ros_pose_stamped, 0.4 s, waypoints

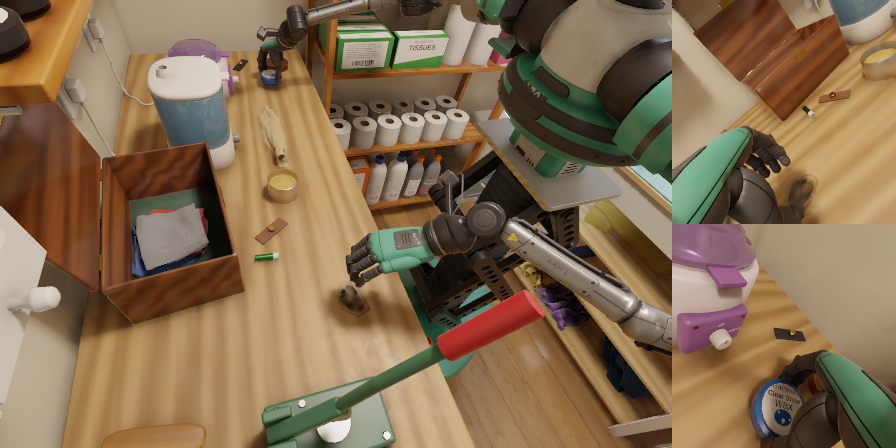R 500 -642 35, 7 3 -100, 42 -91 0, 60, tips 15 8 124, 24 84 125, 6 82 125, -10 43 56, -22 42 51. L 430 154 85, 16 -8 -98, -96 20 -18, 44, tips 15 -17 124, 21 -76 125, 4 -76 125, -13 -77 122, -28 -78 109. Base. Camera 630 441 614, -24 -58 -78, -96 26 10
right_pose: {position: {x: 0.4999, y: -0.6416, z: 0.0354}, orientation: {x: -0.976, y: -0.216, z: -0.037, w: 0.008}}
right_gripper: {position: 0.0599}
right_thumb: {thumb_x: 0.0148, thumb_y: 0.0084, thumb_z: 0.1243}
right_index: {index_x: 0.0240, index_y: 0.0841, index_z: 0.1251}
right_middle: {middle_x: 0.0062, middle_y: 0.0824, middle_z: 0.1250}
right_ring: {ring_x: -0.0101, ring_y: 0.0425, ring_z: 0.0557}
right_little: {little_x: -0.0218, little_y: 0.0416, little_z: 0.0508}
left_pose: {position: {x: 0.4297, y: 0.1542, z: 0.0850}, orientation: {x: -0.626, y: 0.774, z: -0.083, w: 0.038}}
left_gripper: {position: 0.0437}
left_thumb: {thumb_x: 0.0149, thumb_y: -0.0174, thumb_z: 0.1243}
left_index: {index_x: 0.0212, index_y: -0.0762, index_z: 0.1252}
left_middle: {middle_x: 0.0040, middle_y: -0.0759, middle_z: 0.1253}
left_ring: {ring_x: -0.0126, ring_y: -0.0768, ring_z: 0.1216}
left_little: {little_x: -0.0278, little_y: -0.0782, little_z: 0.1094}
base: {forward: 0.0000, left: 0.0000, turn_left: 0.000}

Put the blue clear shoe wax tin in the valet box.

right_pose: {position: {x: 0.5003, y: -0.6233, z: 0.0866}, orientation: {x: -0.976, y: -0.216, z: -0.037, w: 0.008}}
right_gripper: {position: 0.0452}
right_thumb: {thumb_x: 0.0161, thumb_y: 0.0305, thumb_z: 0.1220}
right_index: {index_x: 0.0227, index_y: 0.0709, index_z: 0.1242}
right_middle: {middle_x: 0.0062, middle_y: 0.0725, middle_z: 0.1232}
right_ring: {ring_x: -0.0102, ring_y: 0.0435, ring_z: 0.0553}
right_little: {little_x: -0.0214, little_y: 0.0416, little_z: 0.0507}
left_pose: {position: {x: 0.4296, y: 0.1542, z: 0.0850}, orientation: {x: -0.626, y: 0.774, z: -0.083, w: 0.038}}
left_gripper: {position: 0.0439}
left_thumb: {thumb_x: 0.0150, thumb_y: -0.0172, thumb_z: 0.1243}
left_index: {index_x: 0.0212, index_y: -0.0763, index_z: 0.1252}
left_middle: {middle_x: 0.0040, middle_y: -0.0760, middle_z: 0.1253}
left_ring: {ring_x: -0.0126, ring_y: -0.0769, ring_z: 0.1216}
left_little: {little_x: -0.0278, little_y: -0.0784, little_z: 0.1094}
